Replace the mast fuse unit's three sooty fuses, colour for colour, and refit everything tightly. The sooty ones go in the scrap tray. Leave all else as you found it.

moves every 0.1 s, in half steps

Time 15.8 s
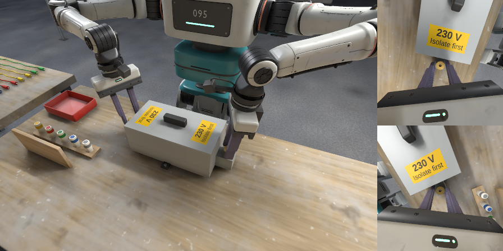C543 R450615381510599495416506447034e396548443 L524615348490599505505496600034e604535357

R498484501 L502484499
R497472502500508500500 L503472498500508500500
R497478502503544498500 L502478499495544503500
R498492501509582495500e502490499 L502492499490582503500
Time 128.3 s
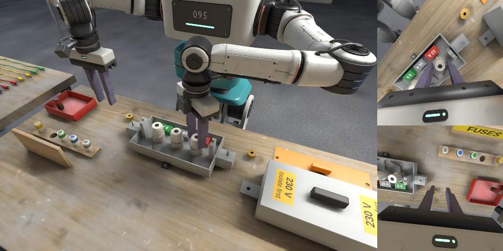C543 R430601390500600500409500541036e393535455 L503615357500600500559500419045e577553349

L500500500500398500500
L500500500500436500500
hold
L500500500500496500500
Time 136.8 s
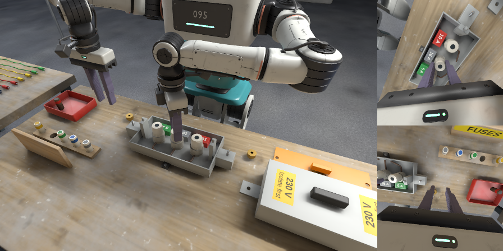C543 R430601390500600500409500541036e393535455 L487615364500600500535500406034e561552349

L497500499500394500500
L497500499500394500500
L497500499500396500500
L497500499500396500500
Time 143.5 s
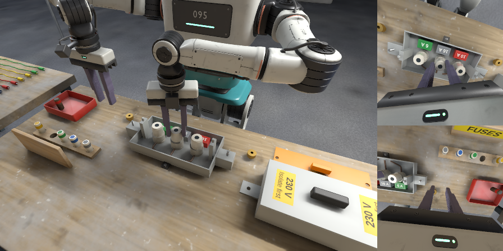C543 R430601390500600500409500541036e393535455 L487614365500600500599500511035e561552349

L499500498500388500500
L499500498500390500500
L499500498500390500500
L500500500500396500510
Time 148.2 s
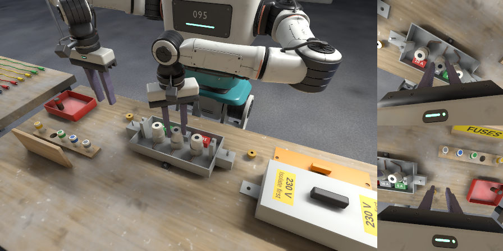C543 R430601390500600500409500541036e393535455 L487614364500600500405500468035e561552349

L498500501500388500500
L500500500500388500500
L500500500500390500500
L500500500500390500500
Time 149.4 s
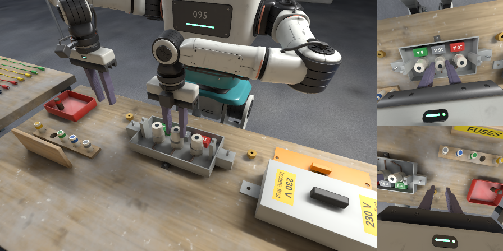C543 R430601390500600500409500541036e393535455 L487614364500600500592500460035e561553349

L500500500500388500500e497494499
L500500500500388500500
L498500501500390500500
L498500501500390500500
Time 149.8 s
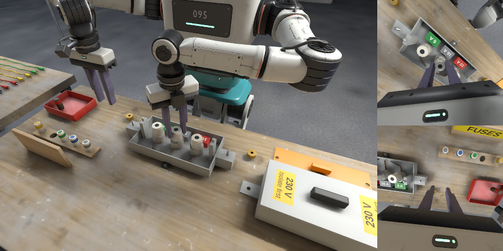C543 R430601390500600500409500541036e393535455 L487614364500600500586500550035e561552349

L498500501500388500500
L500500500500396500510
L500500500500436500509
L498500501500478500500
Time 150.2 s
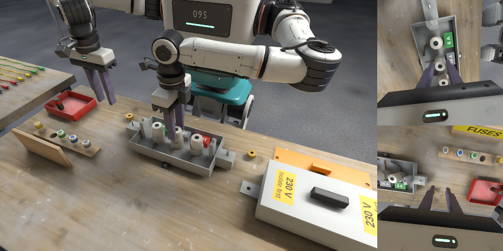C543 R430601390500600500409500541036e393535455 L487613364500600500544500590041e561552349

hold
hold
hold
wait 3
L502500499500546500500
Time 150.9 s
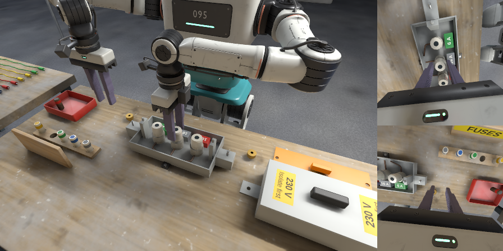C543 R430601390500600500409500541036e393535455 L487613365500600500543500590044e560552350

L502500499500592500500
L500500500500608500500
L500500500500608500500
L500500500500608500500
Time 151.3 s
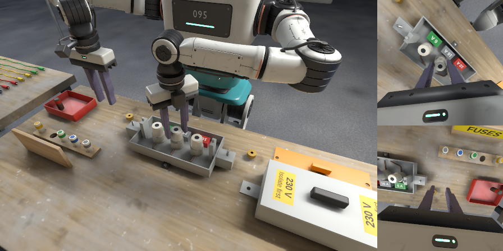C543 R430601390500600500409500541036e393535455 L487613364500600500593500537044e561552349

L500500500500608500500
L500500500500610500500
L500500500500610500500
L500500500500608500500
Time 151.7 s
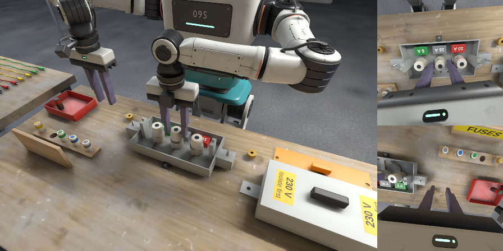C543 R430601390500600500409500541036e393535455 L487613364500600500594500467044e560553349

L500502500500608500500
L500502500500610500500
L500500500500610500500
L500500500500610500500
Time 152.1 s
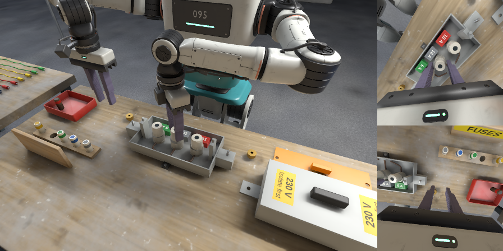C543 R430601390500600500409500541036e393535455 L487614364500600500530500405044e560553349

L500500500500608500500
L500500500500608500500
L500500500500610500500
L500500500500610500500
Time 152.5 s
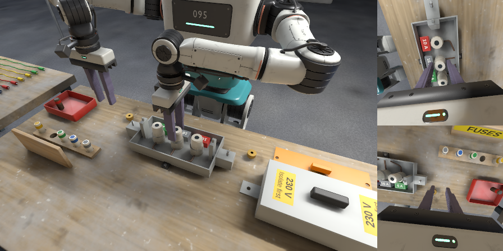C543 R430601390500600500409500541036e393535455 L487614364500600500450500413044e560553349

L500500500500608500500
L500500500500608500500
L500500500500602500500
L500500500500564500500
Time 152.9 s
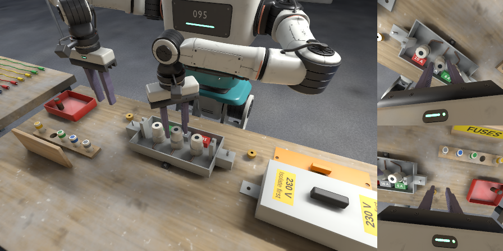C543 R430601390500600500409500541036e393535455 L487614364499600500403499475044e561553349

hold
hold
L500500500499500498460
L500500500499500498460
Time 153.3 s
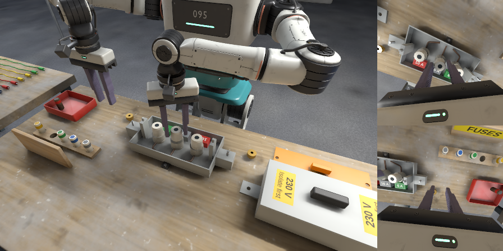C543 R430601390500600500409500541036e393535455 L487614364500600500401500485044e560553350

L500500500500500500460
hold
hold
L500500500500500500490
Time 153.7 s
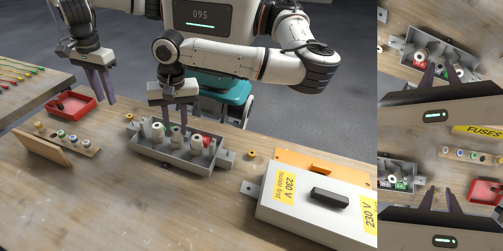C543 R430601390500600500409500541036e393535455 L487614364500600500401500485035e560553349

L500500500500492500490
L500500500500454500490e499492498
L500500500500414500500
L500500500500394500500
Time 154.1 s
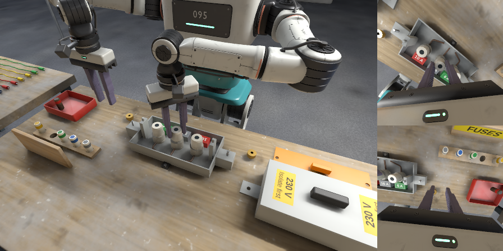C543 R430601390500600500409500541036e393535455 L487614364500600500412500453034e560552349

L500500500500392500500
L500500500500392500500
L500500500500390500500
L500500500500390500500
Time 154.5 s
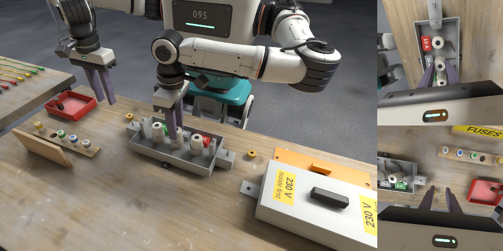C543 R430601390500600500409500541036e393535455 L487613364500600500474500403034e560552350

L500500500500390500500
L500500500500390500500
L500500500498390501500
L500500500498392501500
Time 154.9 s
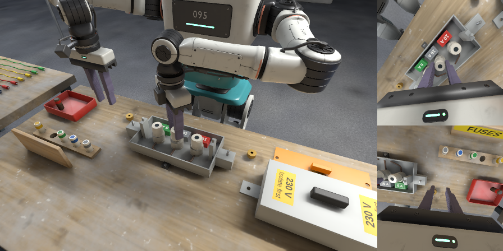C543 R430601390500600500409500541036e393535455 L487613364500600500554500416034e560552349

L500500500500392500500
L500500500500390500500
L500500500500390500500e497492499
L498500501500390500500
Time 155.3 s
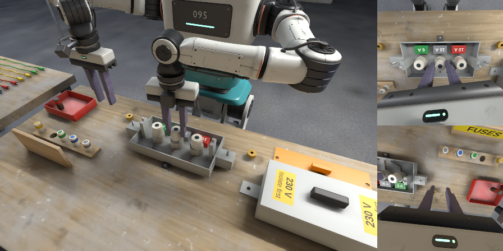C543 R430601390500600500409500541036e393535455 L487613364500600500598500482034e561552349

L498500501500390500500
L498500501500392500500
L498500501500392500500
L498500501500390500500
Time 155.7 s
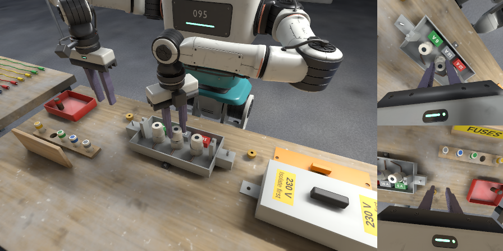C543 R430601390500600500409500541036e393534455 L487613364500600500580500560034e561552349

L498498501500398500500
L500494500499436498500
L500490500
hold
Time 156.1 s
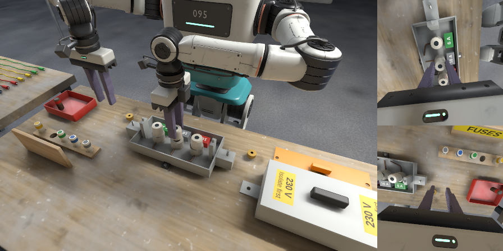C543 R430601390500600500409500541036e393534455 L487612365500600500543500591034e560551350

hold
hold
hold
R524502489 L500480500
R552502477 L503460498
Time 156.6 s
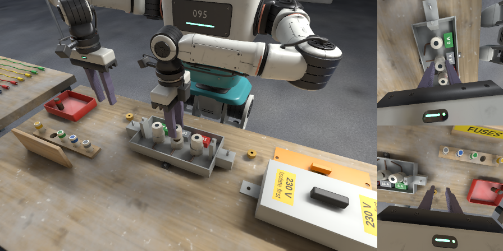C543 R432601389500600500409500541036e393534453 L487610365500600500543500590034e560550350

R580502463 L522444490
R600504454 L547438478
R612504450e561486410 L579458464
R613504449e568486414 L604486452500502500500
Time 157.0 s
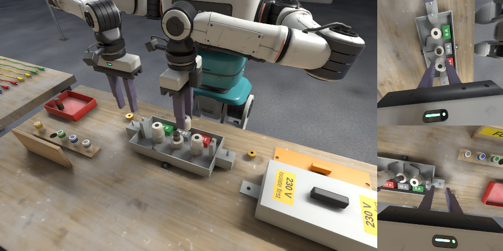C543 R452602380500600500409499541036e403532436 L497599360500600500543500590034e570545349

R613504449e575494418 L615500448e620504507
R611504448e580498422 L615500448502502499500e615502519
R602504453e579500434 L607500453
R592504459e575502445 L596500459
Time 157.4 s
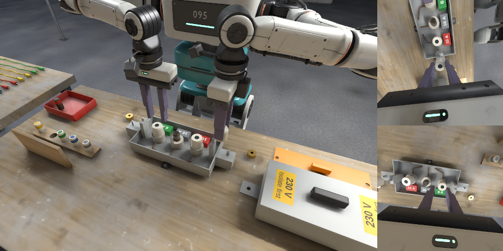C543 R476603369499600501409499541036e421531419 L522599349499600500544500590034e595547352

R568504470 L572500468499502498500
R544502480 L545500479
R519500489 L520500491
hold
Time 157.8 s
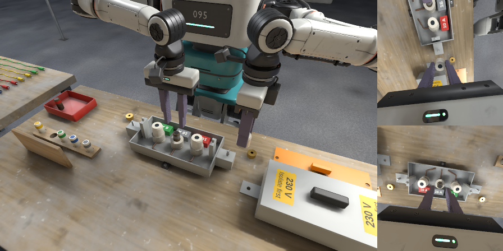C543 R487603364499600501409499541036e431532413 L533599344500600500545500589034e605548356

hold
hold
hold
hold
hold
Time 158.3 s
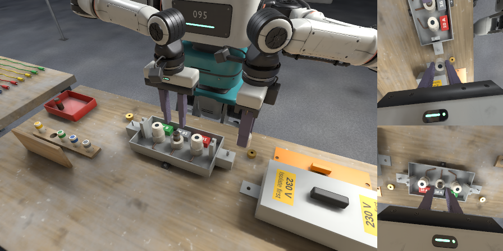C543 R487603364500600500409500541036e430532413 L533599344500600500545500589034e605548356

R501524502
R501546502
R500556500
R497552499
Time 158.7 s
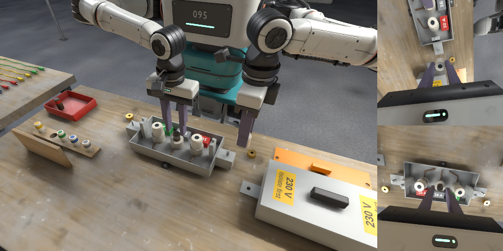C543 R487613364500600500409500541036e430536412 L533599344500600500545500589034e605548356

R500540500
R500528500
R500514500
R500504500
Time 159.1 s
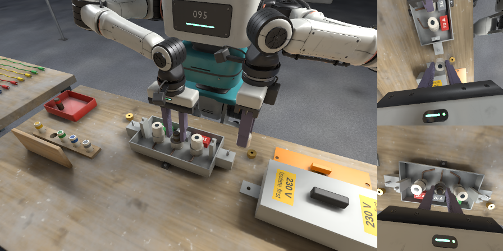C543 R487618364500600500409500541036e430539412 L533599344500600500545500589034e605548356

hold
R500500500500502500481
hold
hold
hold
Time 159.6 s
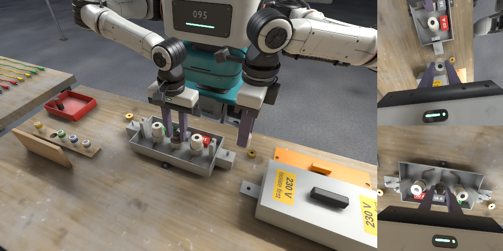C543 R487618364500600500409500541036e430539412 L533599344500600500545500589034e605548356

hold
hold
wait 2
R500482500500500500504
R500464500
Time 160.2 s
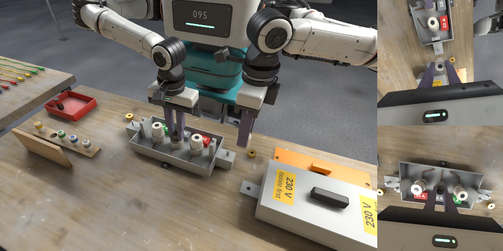C543 R487616364500600500409500541020e430539412 L533599344500600500545500589034e605548356

R500440500 L500500500
R497424502
R481418511
R458426524
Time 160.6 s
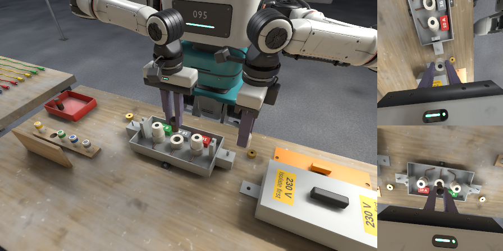C543 R485601365500600500409500542020e428531414 L533599344500600500545500589034e605548356

R426454540e437474550
R402486554e416488567
R394500561502502499500e412500576
R394500561e420506581
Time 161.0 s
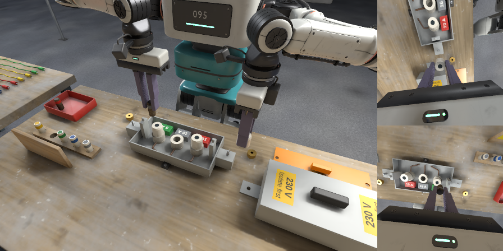C543 R466595376501600499409501542020e411528428 L533599344500600500545500589034e605548356

R393500559503502501500
R392502560
R392502560501502502500
R392502560
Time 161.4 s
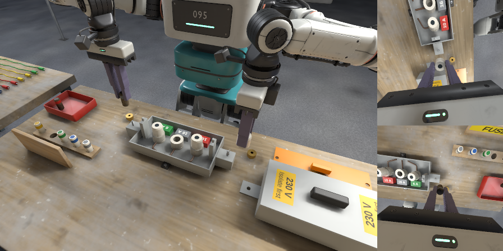C543 R443595389501600499410501543020e396532448 L533599344500600500545500589034e605548356

R393500562501502502500e460518599
R394500561e471514598
R393500559
R393500559501502502500
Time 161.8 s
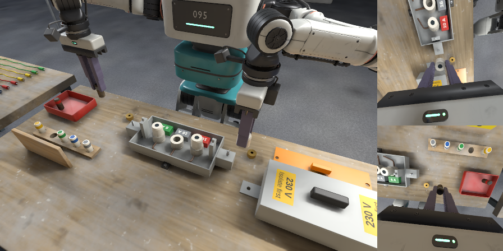C543 R419595402501600499410501544020e389536471 L533599344500600500545500589034e605548356

R393500559
R393500559501502502500
R393500559
R395502558501502502500
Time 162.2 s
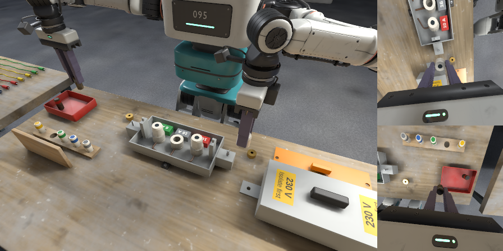C543 R396595415501600499411501545020e387543489 L533599344500600500545500589034e605548356

R412520548
R435538535
R464542518
R488536507
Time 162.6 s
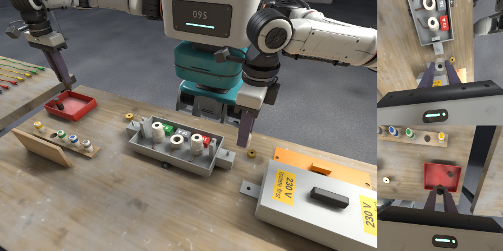C543 R381602423501600500411501546020e388547497 L533599344500600500545500589034e605548356

R500522500
hold
hold
hold
hold
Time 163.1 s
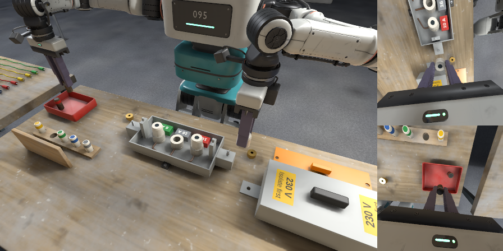C543 R381605423500600500411500546020e388547497 L533599344500600500545500589034e605548356

R499524498500494500500
R497550499500490500500
R498562501
R500560500500498500500e503500501
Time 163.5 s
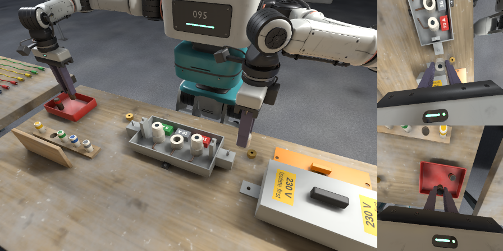C543 R381614423500600500409500542020e388549498 L533599344500600500545500589034e605548356

R500546500
R499530498498500501516
R501516502500500500500
hold
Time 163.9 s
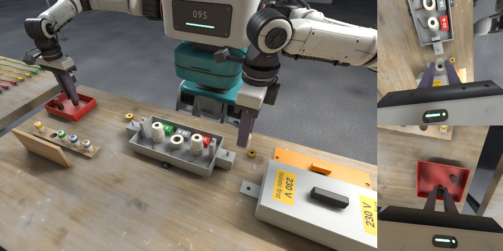C543 R381621423500600500409500541020e388549498 L533599344500600500545500589034e605548356

hold
hold
hold
hold
hold
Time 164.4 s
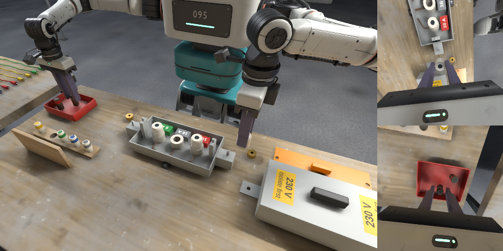C543 R381621423500600500409500541036e388549498 L533599344500600500545500589034e605548356

R500478500
R501456495
R516446472
R531452445
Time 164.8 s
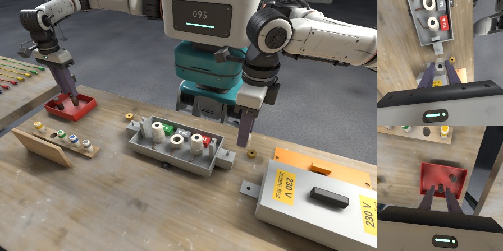C543 R382613421500600500409500541036e388547496 L533599344500600500545500589034e605548356

R545470421
R553492407
R558500400
R558500400
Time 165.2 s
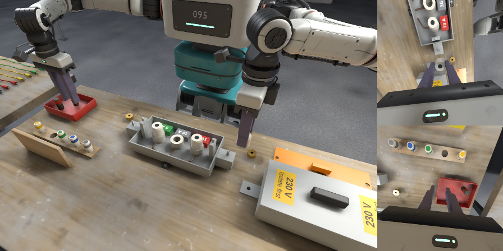C543 R393609402500600501409500541036e387543476 L533599344500600500545500589034e605548356

R556500401e516484399
R556500401e524482401
R556500401
R556500401
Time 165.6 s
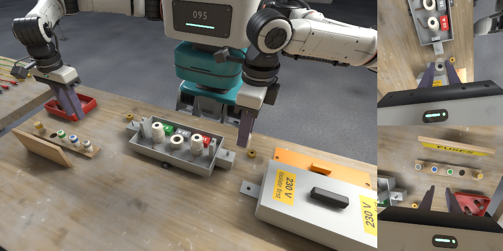C543 R405609380500600501409499541036e392540453 L533599344500600500545500589034e605548356

R551500408
R545500421
R532500443
R521500465
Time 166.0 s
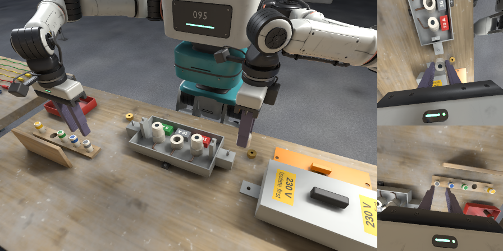C543 R415609363500600501409499541036e401540436 L533599344500600500545500589034e605548356

R509500483
R501500495
hold
hold
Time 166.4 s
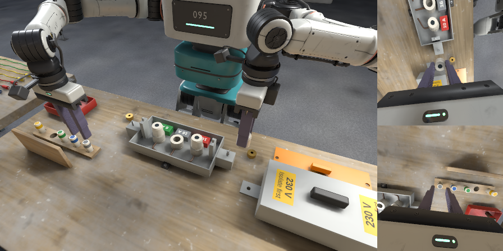C543 R417610361500600500409500541036e403541434 L533599344500600500545500589034e605548356

hold
R500520500
R499540498
R499548498
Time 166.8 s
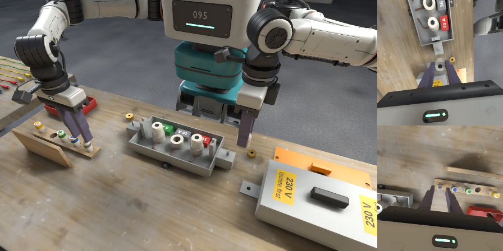C543 R416614361500600500409500541036e402543434 L533599344500600500545500589034e605548356

R502544499
R500534500
R500526500
R500514500
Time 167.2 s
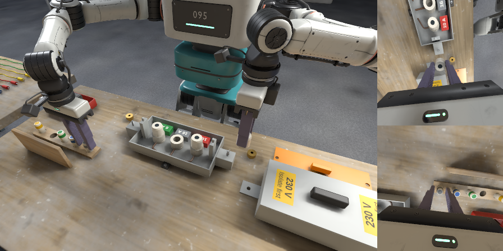C543 R417622360500600500409500541036e402546433 L533599344500600500545500589034e605548356

hold
hold
R500500500500500500480
hold
hold
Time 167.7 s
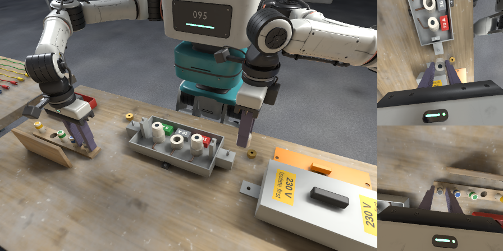C543 R417622360500600500409500541028e402547433 L533599344500600500545500589034e605548356

hold
hold
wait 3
R500480500500500500504
R500456500
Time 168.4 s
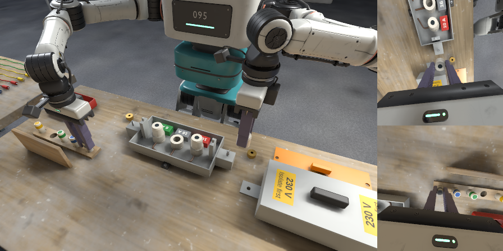C543 R417621360500600500409500541020e402546433 L533599344500600500545500589034e605548356

R500426500
R504404500e506450506
R529402502
R559416503
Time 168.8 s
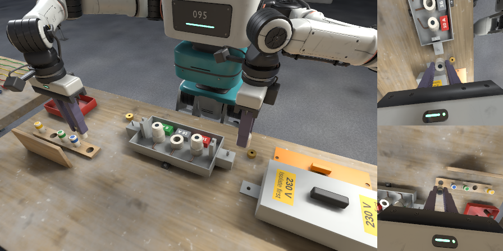C543 R419602361500600500409500541020e404537434 L533599344500600500545500589034e605548356

R593452504
R617484507
R626498506
R626500506
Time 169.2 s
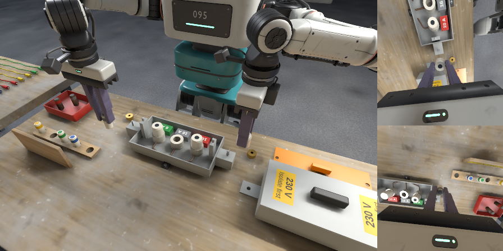C543 R439596362499600500409499541020e409532429 L533599344500600500545500589034e605548356

R629500507e544486463
R629500507e551484461
R627500508e559486459
R623504505
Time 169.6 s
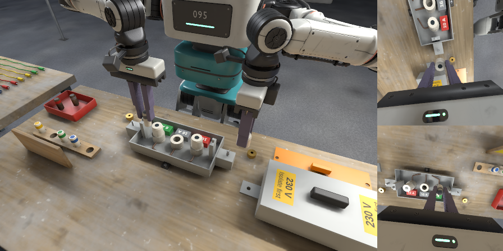C543 R471596364499600500409499541020e421529420 L533599344500600500545500589034e605548356

R600526505
R572550505
R538552501
R512542500
